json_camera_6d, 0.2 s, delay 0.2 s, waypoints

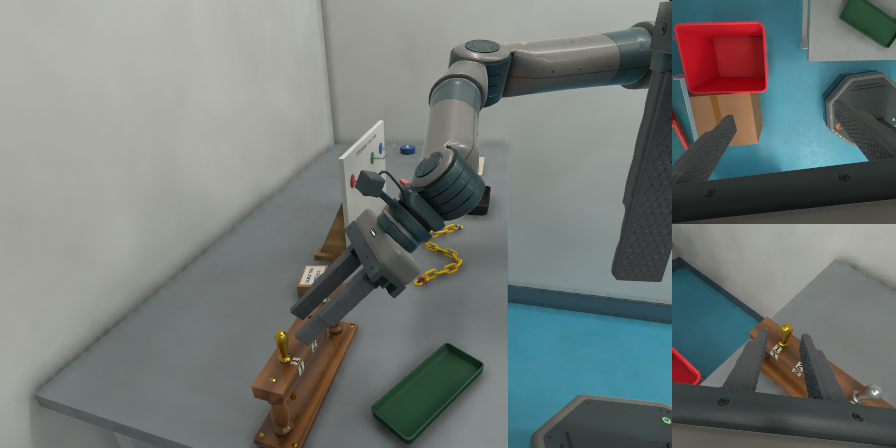R -42 131 550, -70 70 17, -21 -42 88, 42. L 166 53 183, 9 89 45, 22 -46 86, 128. Camera 530, -9 -89 -45
{"right": {"position": [-0.042, 0.131, 0.550], "rotation": [-0.685, -0.582, -0.438, -0.207, -0.421, 0.883], "gripper": 0.042}, "left": {"position": [0.166, 0.053, 0.183], "rotation": [-0.970, -0.018, 0.241, 0.222, -0.457, 0.861], "gripper": 0.128}}

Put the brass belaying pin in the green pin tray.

{"right": {"position": [-0.066, 0.154, 0.558], "rotation": [-0.696, -0.575, -0.431, -0.202, -0.419, 0.885], "gripper": 0.042}, "left": {"position": [0.166, 0.053, 0.183], "rotation": [-0.970, -0.019, 0.240, 0.222, -0.457, 0.861], "gripper": 0.128}}
